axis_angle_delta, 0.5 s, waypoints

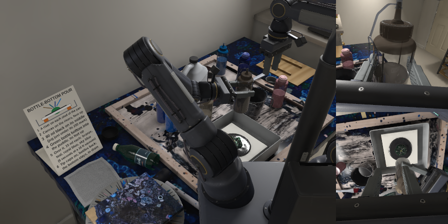R 375 -17 1217, 0 0 -100, -64 77 0, 37. L 409 40 1108, 23 -97 -9, -97 -23 0, 54. Base. Camera -615 325 1854, 76 1 -64, 1 -100 0

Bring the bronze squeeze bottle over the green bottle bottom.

right position: 2.1 5.4 -7.3; rotation: -0.13 0.80 -0.58 0.4
left position: -0.6 -0.7 -9.4; rotation: -0.05 0.61 -0.79 0.3; gripper: 4.8
base: 0.0 0.0 0.0
